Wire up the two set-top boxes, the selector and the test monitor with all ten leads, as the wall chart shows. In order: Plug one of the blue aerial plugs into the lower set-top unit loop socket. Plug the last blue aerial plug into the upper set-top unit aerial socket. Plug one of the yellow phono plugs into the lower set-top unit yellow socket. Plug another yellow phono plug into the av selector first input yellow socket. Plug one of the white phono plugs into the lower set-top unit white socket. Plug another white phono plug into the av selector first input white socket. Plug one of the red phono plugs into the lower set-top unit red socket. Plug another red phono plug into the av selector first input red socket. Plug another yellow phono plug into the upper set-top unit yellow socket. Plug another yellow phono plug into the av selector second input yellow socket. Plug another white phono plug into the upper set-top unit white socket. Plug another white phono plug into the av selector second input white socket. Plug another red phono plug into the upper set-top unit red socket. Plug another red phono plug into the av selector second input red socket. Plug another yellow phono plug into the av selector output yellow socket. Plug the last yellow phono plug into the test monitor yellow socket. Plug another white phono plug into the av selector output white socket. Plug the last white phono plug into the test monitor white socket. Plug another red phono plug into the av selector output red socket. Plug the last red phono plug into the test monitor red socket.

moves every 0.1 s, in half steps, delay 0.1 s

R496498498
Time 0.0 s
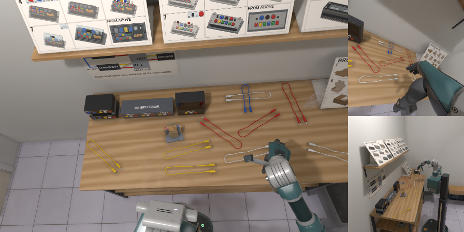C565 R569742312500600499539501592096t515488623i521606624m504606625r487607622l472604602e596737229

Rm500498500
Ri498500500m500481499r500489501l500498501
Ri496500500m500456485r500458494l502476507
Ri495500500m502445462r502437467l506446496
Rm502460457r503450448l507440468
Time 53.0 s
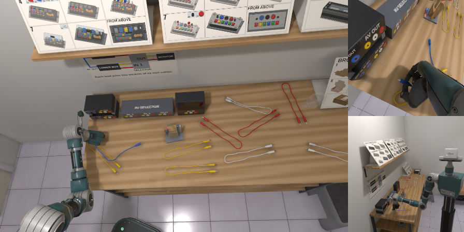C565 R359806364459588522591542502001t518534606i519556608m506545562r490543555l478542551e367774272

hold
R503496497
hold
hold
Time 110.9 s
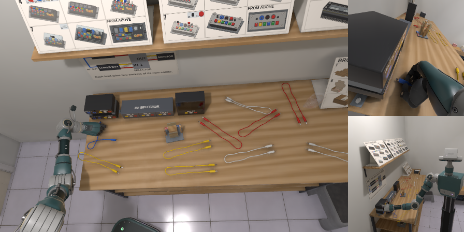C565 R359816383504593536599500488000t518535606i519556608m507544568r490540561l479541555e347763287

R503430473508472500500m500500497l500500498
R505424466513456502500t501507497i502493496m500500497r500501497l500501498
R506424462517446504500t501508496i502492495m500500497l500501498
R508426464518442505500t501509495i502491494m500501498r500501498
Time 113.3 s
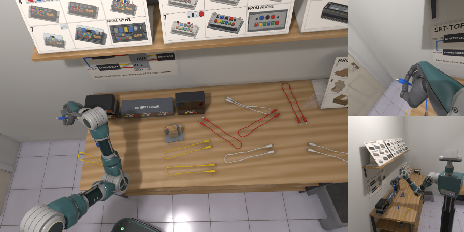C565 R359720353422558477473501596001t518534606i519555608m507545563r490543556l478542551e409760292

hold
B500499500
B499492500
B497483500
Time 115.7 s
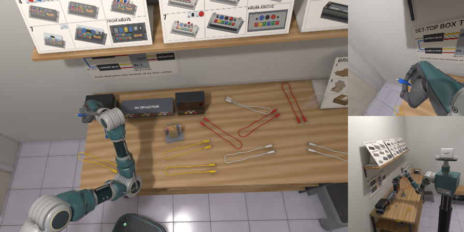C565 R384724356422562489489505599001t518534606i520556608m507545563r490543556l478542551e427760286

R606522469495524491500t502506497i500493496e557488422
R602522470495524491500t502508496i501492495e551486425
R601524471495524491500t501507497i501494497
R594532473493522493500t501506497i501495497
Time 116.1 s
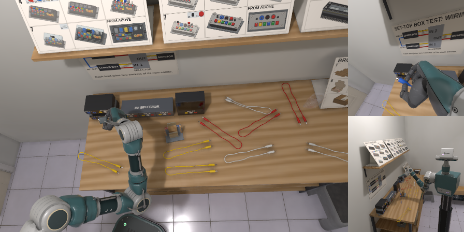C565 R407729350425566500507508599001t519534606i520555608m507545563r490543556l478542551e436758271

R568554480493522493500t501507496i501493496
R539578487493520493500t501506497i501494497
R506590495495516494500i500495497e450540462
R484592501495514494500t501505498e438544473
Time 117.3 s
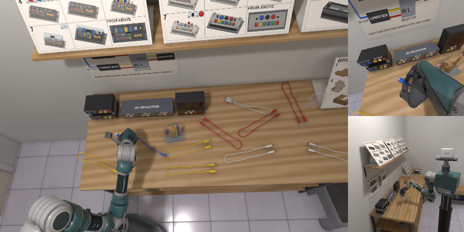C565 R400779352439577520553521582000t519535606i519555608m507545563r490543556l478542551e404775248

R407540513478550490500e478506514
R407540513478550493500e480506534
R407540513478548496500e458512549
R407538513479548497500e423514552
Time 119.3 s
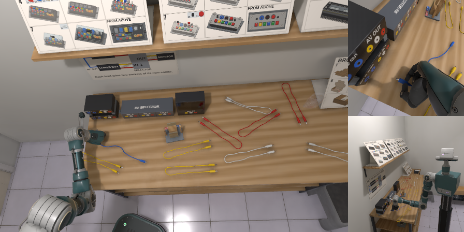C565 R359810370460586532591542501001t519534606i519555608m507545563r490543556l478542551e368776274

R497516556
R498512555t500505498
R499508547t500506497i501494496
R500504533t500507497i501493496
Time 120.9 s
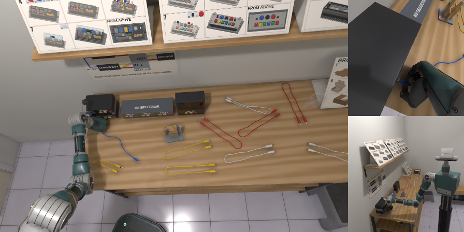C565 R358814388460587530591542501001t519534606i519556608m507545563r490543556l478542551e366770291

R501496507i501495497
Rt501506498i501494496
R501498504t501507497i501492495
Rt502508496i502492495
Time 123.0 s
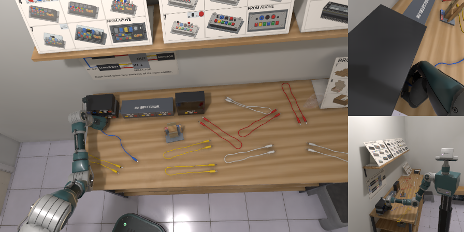C565 R358813391460587529591541501001t517535606i519557609m507545562r490543556l478542550e366769293

Rt500497500i500502500
Rt499494500i499507499m500500502r500499502l500499501
R502496496t500493502i499509499m500499506l500499503
R504490496t500497500i499506499m500498507r500498506l501498506e510498505
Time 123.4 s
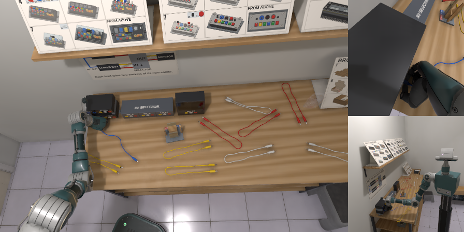C565 R357814390460587529591541501009t517530606i518562608m507545564r490542557l478541551e366769293

R509484492t501500500m499499507r500499504
R512472484i500499500m499500506l500500502
R514466471499500501500r500500502l500500502
R512458454497498500500t500501500
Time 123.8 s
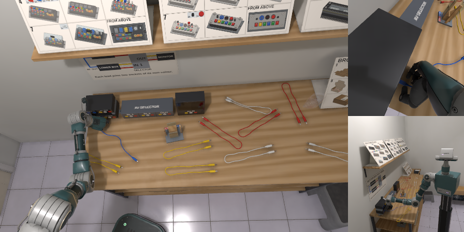C565 R359810388460587529591541501011t517528607i518566607m506543573r490541561l478540556e368770290

R512458441496496501500r500500502
R507466442496496501500m500500501r500500502l500500502
R507476456496496501500r500500502
R503486476r500500502
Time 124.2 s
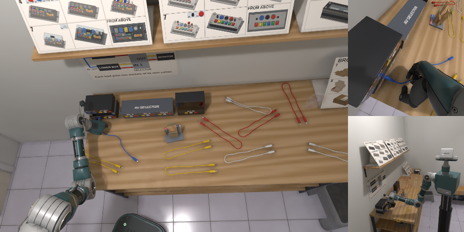C565 R361802377459588526591542502010t517529607i518565608m506543574r490541564l478539558e368773283

Rl501500501
Rr500499501
hold
R503498497500498500500t500499500
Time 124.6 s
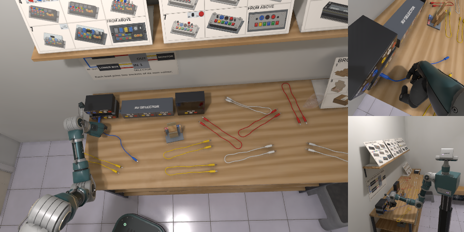C565 R361801375459588525591542502010t517529607i518565608m506543574r490540566l479539560e368773283

R507498493500488497500
R515500489500474497500
R522502486502456496500
R528502480502444496500e570512485
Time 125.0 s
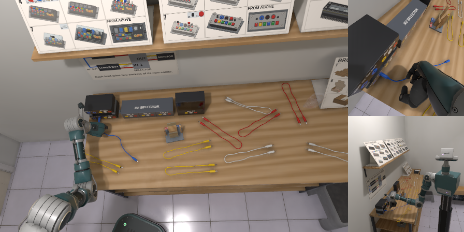C565 R362801374458589519591540514011t517528607i518565608m506543574r490540566l479539560e374774281

R529502479502438496500e579510483
R529502479503438497500e576504483
R528502480504438496500e573500483
R528502480504438496500e575496484
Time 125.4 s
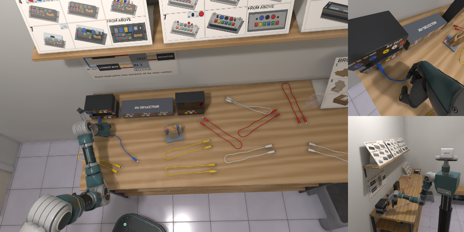C565 R368802369457590501577536553011t517528607i518565608m506543574r490540566l479539560e390776277

R529502482506438497500e576492486
R529502482504438499500
R528502480506438500500
R525502480507438499500
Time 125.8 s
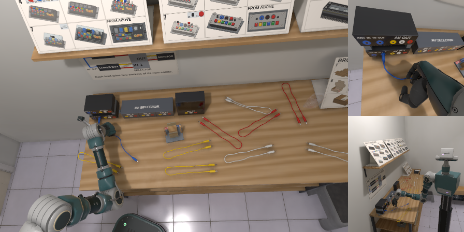C565 R374802365463592486546531583011t517528607i518565608m506543574r490540566l479539560e406773274

R525502480507438499500
R526502482506438500500
R526502482507438502500
R525502480507436502500
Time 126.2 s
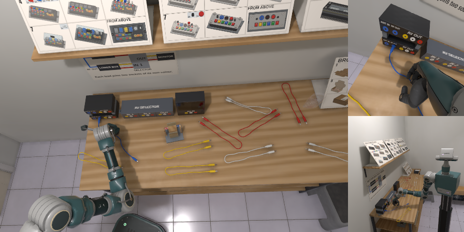C565 R380803361474593475504527596011t517528607i518565608m506543574r490540566l479539560e419769272

R525502480507436505500
R525502480507438505500
R525502480507438505500
R522502480504438504500
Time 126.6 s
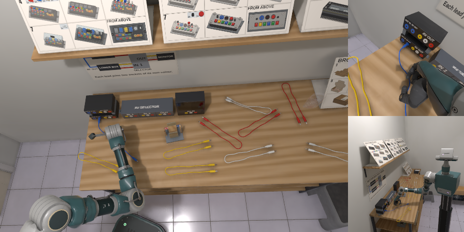C565 R385804357486594471460522589011t517528607i518565608m506543574r490540566l479539560e430762273

R522500480505438506500
R522500480505438506500
R521502478505438506500
R521502478504438507500
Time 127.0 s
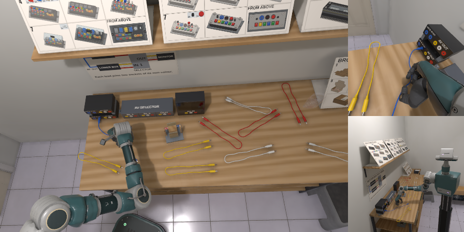C565 R391804353497595470424517563011t517528607i518565608m506543574r490540566l479539560e436756276

R522502477501436507500
R522500480501436507500
R522500480501438507500
R521500478501438507500
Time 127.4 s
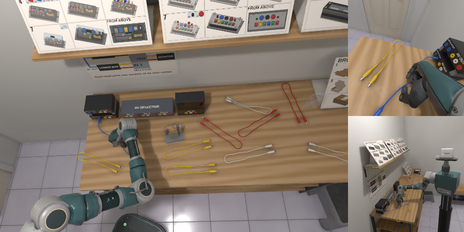C565 R396805348506596472403512522011t517528607i518565608m506543574r490540566l479539560e439751282

R522502477501438507500
R522502477500438508500
R522500477498438507500
R521500478497438505500
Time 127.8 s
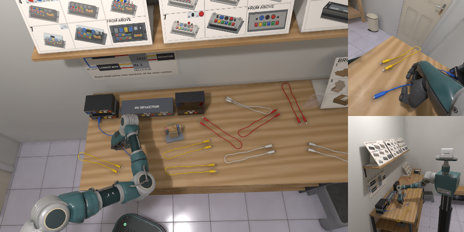C565 R401806344513596477403507477011t517528607i518565608m506543574r490540566l479539560e441747288

R521500478497438505500
R524500479495438507500e508462541
R522502480496446504500e509460537
R518502484497454503500e503472530
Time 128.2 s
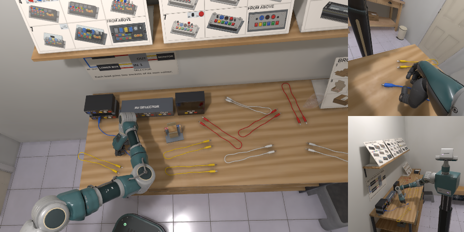C565 R406806340519597482423503436011t517528607i518565608m506543574r490540566l479539560e443740295

R509500486497466503500
R506498489497478503500
R503498495499490501500
hold
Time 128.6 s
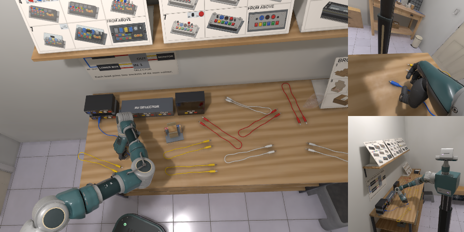C565 R409806338520597484439500421011t517528607i518565608m506543574r490540566l479539560e443738297

hold
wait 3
R496500498
hold
hold
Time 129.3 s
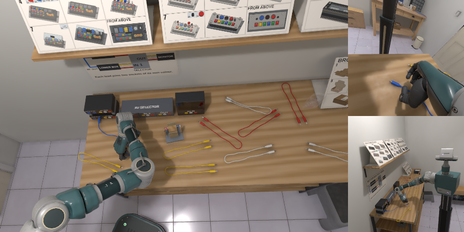C565 R408807338520597484439500421011t517528607i518565608m506543574r490540566l479539560e443738297

hold
R502512493500498500500
R505526488
R508536485500498500500
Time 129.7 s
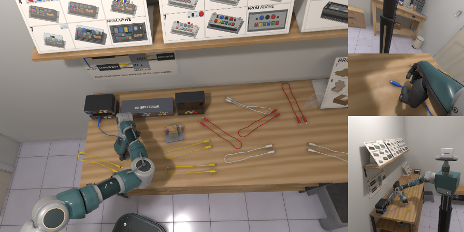C565 R409809337521597484440500420011t517528607i518565608m506543574r490540566l479539560e442739297

R508540485500498500500
R508538488
R505530490500498500500
R503520495
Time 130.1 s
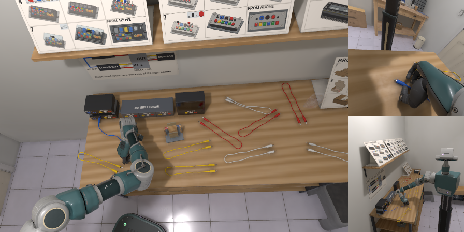C565 R411817335521597484441500419011t517528607i518565608m506543574r490540566l479539560e441741296

R500512497
R500506497
hold
hold
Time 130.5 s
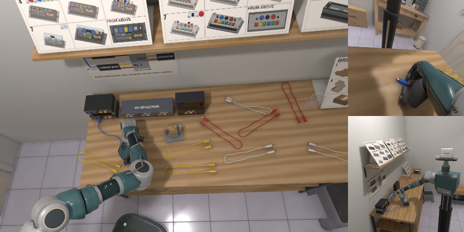C565 R411819334521597485441500419011t517528607i518565608m506543574r490540566l479539560e441742296

hold
R497500497
R497504497
R497506497
R499508499
R499510499
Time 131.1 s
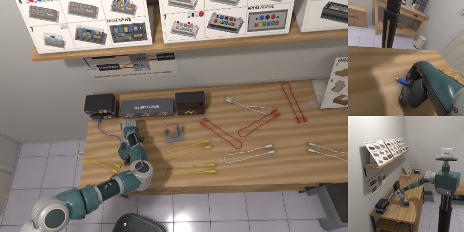C565 R411820334521597485441500419011t517528607i518565608m506543574r490540566l479539560e440742296

R499498499
hold
hold
hold
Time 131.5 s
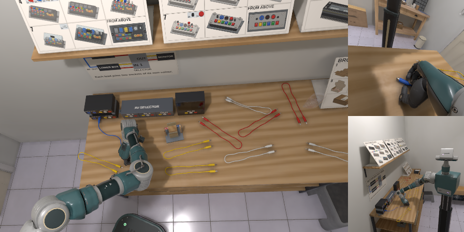C565 R411820334521597485441500419011t518528606i518565608m506543574r490540566l479539560e440742296

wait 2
R499500499t500502500i500499500
R499502499t500505500i500495500
hold
Ri501495500
Rt500502500i501495500
Rt500502500i501495500
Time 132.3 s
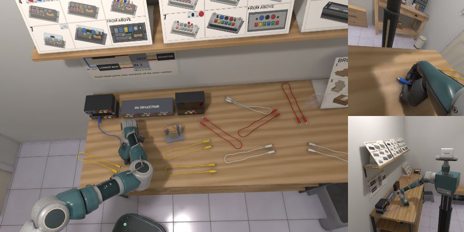C565 R411820334521597485441500419004t518533606i518560608m506543574r490540566l479539560e440742296

Rt499502500i500495500
Rt500502499i500497498
R497498497t501510495i502490494m500500497r500501498l500500498
R497490497t502517490i503485489r500500497
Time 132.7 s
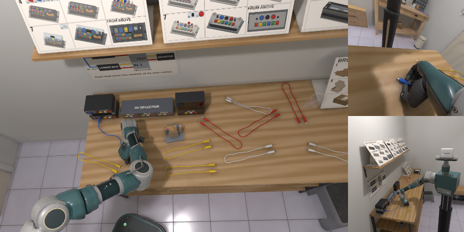C565 R411820334521597485441500419001t518534606i519556608m506543574r490540566l479539560e440742296

R497476500501502499500t501514492i502487492m500500497r500500497l501500497
R493456501501514499500t501510495i501490495m500500497r500500497
R486442505502526496500t501505498i500494498m500500497r500500497l501501497
R478444512503542495500m500500497r500500497
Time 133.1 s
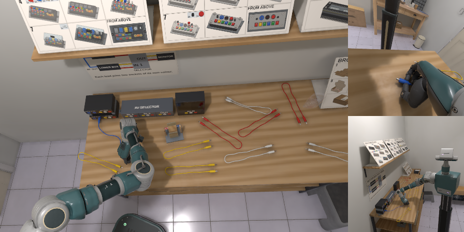C565 R410814335520597484436501423000t517535606i521556607m506543570r490540562l479539556e443740294

R471456515504556496500m500500497r500500497l500500498
R467466517504562496500t501507497i501493496m500500497r500500497l500500498
R467472517505564493500t501506497i501494496m500500497l500500498
R468472518503564492500t501505498i501494497m500500497r499501498l500500498
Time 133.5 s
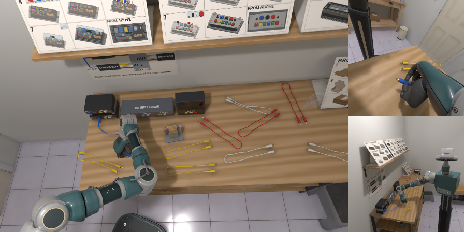C565 R404804338516597479411505455000t518535606i519556608m506543566r491540558l479540553e445742288

R468472518503562492500m500501498l500501498
R467472517502562493500m500501498
R467472517502562493500m500501499r500501499l500501499
R468472515502564493500r500502499
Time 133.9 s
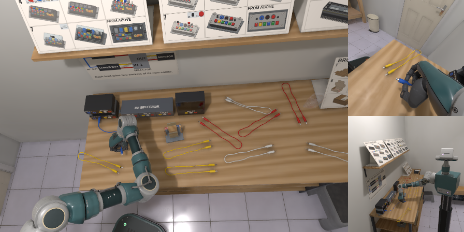C565 R398799342510596475401511499001t518534606i519556608m506544563r490541557l479541551e445745281

R468474515500564492500t501506497
R468476515499562493500
R468478518499562493500t501507497i501493496
R468480515498564491500t501506497i501494496
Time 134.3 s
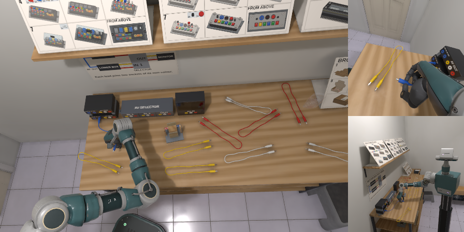C565 R391793345502596471411515543001t518535606i519556608m506545563r490543556l478541551e445748276

R468482515496564493500
R467484514496564493500t501507497i500493496
R467486514496564493500t502508496i501492496
R467486514495562494500t502510495i502491495e470528503
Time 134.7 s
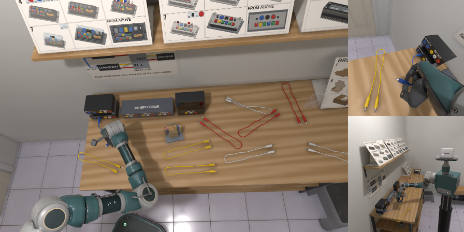C565 R384789349493595470441520578001t518535606i519556608m506545563r490543556l478541551e442752275

R467488514495562497500t501511494i502490494
R467492514495564497500t501512494i501489493
R467494514493564495500
R467494514493564495500t502513494i501488493
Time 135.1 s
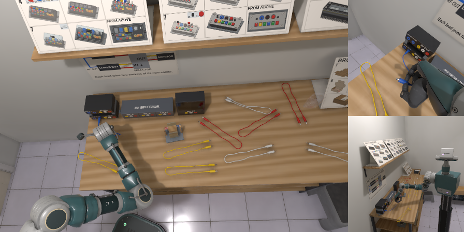C565 R377787352481594472483525595000t518535606i522555608m506545563r490543556l478541551e434759276

R467496514495562497500
R465500512496562498500
R465502512494562500500
R465502512494564500500
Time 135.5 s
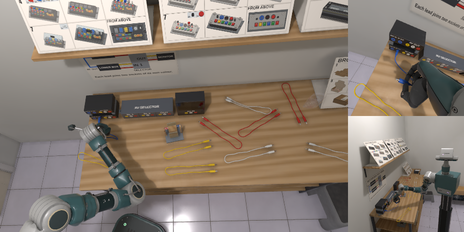C565 R370787356470593479527529592000t517535606i519555608m506545563r490543556l478541551e422765280

R465504512494564500500
R465504512494562503500
R465504512494562503500
R465506512494562503500t503511495i502490495
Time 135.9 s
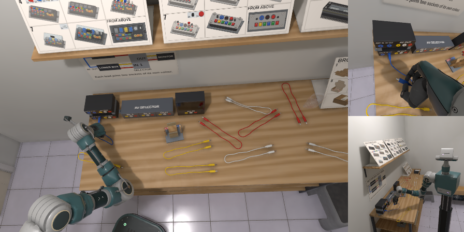C565 R363788360460591492564534569000t518535606i519555608m506545563r490543556l478541551e406770284

R464506511497562503500t503510495i502491495
R464504511498562504500t502511494i501490494
R465504512498562504500t501509495e425504516
R470504511498554504500t501505498i501494497r500501499l500501500
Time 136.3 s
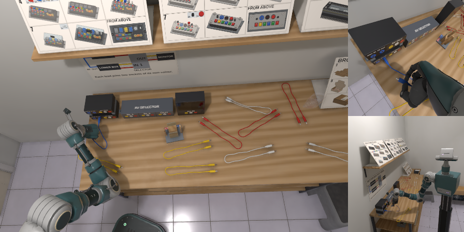C565 R355789363457590508586539532000t519535606i518555608m506545563r490543556l478541551e390773286

R475504509500546503500
R483502505500534503500
R489500502500522503500
R494500500t500506497e476500500
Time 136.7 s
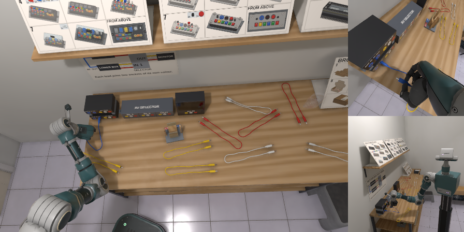C565 R351790366459589521591541504001t519535606i519556609m506545563r490543555l478542551e380772288

R499500499500504500500
hold
hold
hold
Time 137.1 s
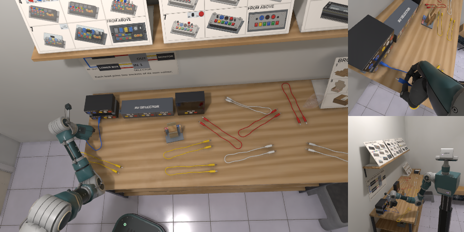C565 R350790366459589522591542501000t518535606i519556609m506545563r490543555l478542551e378773287

hold
R503496497
R504496496
hold
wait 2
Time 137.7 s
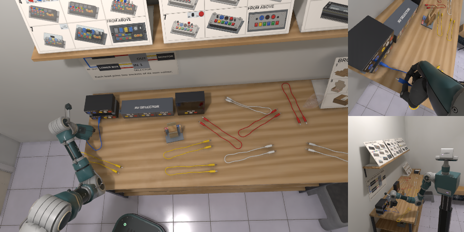C565 R351790366459589522591542501000t518535606i519556609m506545563r490543555l478542551e378773287

R499504514
R498508534499498501500
R497512551
R495514558497498500500
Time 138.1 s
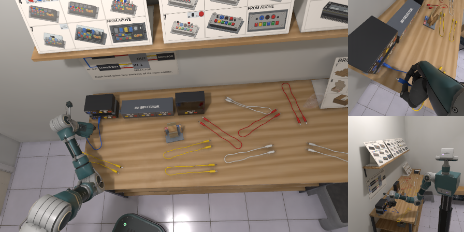C565 R350792373459589521591542502000t518535606i519556609m506545563r490543555l478542551e377771292

R496510555499500501500
R498506545t501507497i501493495
R501502531500500500500t501508497i501492495
R502500520t501507497
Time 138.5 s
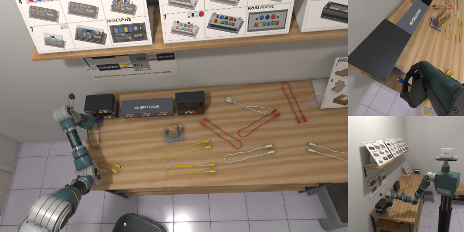C565 R349794383458589519591542501000t518535606i519555608m506545563r490543555l478542551e374767299

R501498510t501505498i500495497
hold
hold
hold
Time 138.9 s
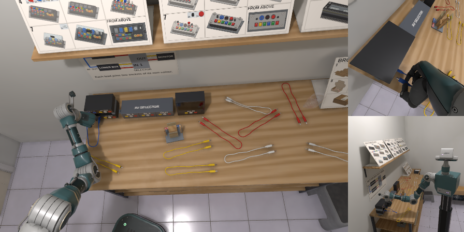C565 R349794385458589519591542501001t519535606i519556608m506545563r490543555l478542551e374766300

hold
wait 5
R501500501506498500500
R501500504511494501500
R500500506
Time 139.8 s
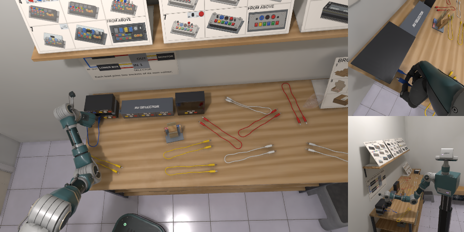C565 R349794386458588522591542505001t519535606i519556608m506545563r490543555l478542551e375766299

R501498507
R501498510
R501498507
R500498506
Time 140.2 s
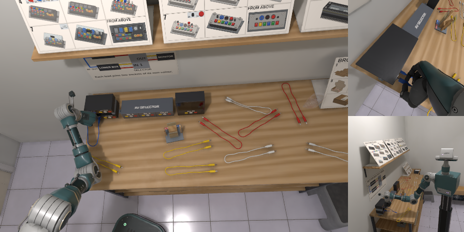C565 R349795388458588522590542506001t518535606i519556608m506545563r490543555l478542551e374766300

R501498507t500506498i501493496
Rt501507497i502492495
Rt501508496i502491494
Rt502509496i502490494
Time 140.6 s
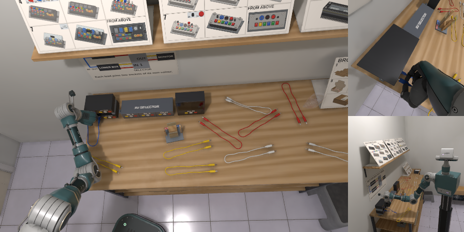C565 R349795388458588522591542506000t517535606i519556608m506545563r490543555l478542551e374765301

Rt502510495i502489493
Rt503513494i503487492r500500501
R498496504t503520489i504481487l501499500
R497494508t504521487i505480485
